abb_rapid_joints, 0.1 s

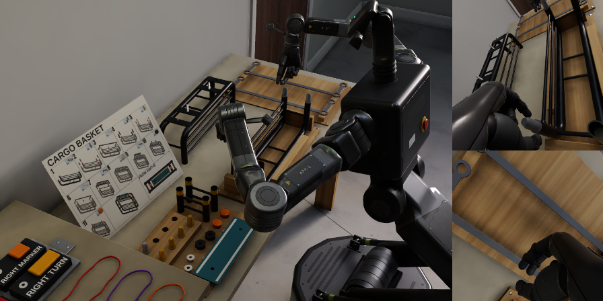R joints 97 56 -82 83 -80 88 -70, 556 -280 102, -8 77 -63, 7 -63 -78, 14, tips 15 32 125, 24 62 126, 6 61 125, -10 40 66, -21 39 59. L joints 64 80 -40 127 98 -66 -10, 413 259 155, 1 0 -100, -60 80 -1, 16, tips 16 -25 125, 15 -69 126, 7 -44 68, -10 -41 61, -22 -40 55. Torso joints 151. Base. Camera -332 1403 1180, 45 -66 -60, -83 -56 0
T_ROB_R: MoveAbsJ [96.9,56.0,-82.2,82.8,-80.2,88.0,-69.6], vmax, fine, tool0;
T_ROB_R: g_MoveTo 14.3;
T_ROB_R: Set_thumb [15.2,31.9,124.5];
T_ROB_R: Set_index [23.8,61.5,125.6];
T_ROB_R: Set_middle [6.0,60.9,125.5];
T_ROB_R: Set_ring [-9.8,39.9,65.7];
T_ROB_R: Set_little [-21.0,39.3,59.4];
T_ROB_L: MoveAbsJ [64.3,79.9,-40.2,126.8,98.0,-66.4,-9.7], vmax, fine, tool0;
T_ROB_L: g_MoveTo 16.4;
T_ROB_L: Set_thumb [15.8,-24.9,124.9];
T_ROB_L: Set_index [15.3,-68.8,125.7];
T_ROB_L: Set_middle [6.5,-43.7,68.3];
T_ROB_L: Set_ring [-10.2,-41.3,60.6];
T_ROB_L: Set_little [-21.7,-39.7,55.0];
Set_torso [151.5];
Set_base [0.0,0.0,0.0];

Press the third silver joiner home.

T_ROB_R: g_MoveTo 14.2;
T_ROB_R: Set_index [24.0,61.1,124.8];
T_ROB_R: Set_middle [6.0,61.1,125.6];
T_ROB_R: Set_ring [-10.0,40.1,66.3];
T_ROB_R: Set_little [-20.8,39.3,59.4];
T_ROB_L: g_MoveTo 16.5;
T_ROB_L: Set_thumb [15.9,-24.0,124.9];
T_ROB_L: Set_index [15.0,-68.4,125.7];
T_ROB_L: Set_middle [6.5,-43.7,70.3];
T_ROB_L: Set_ring [-10.2,-42.3,63.6];
T_ROB_L: Set_little [-21.7,-39.7,57.0];
Set_base [-0.1,0.1,0.0];
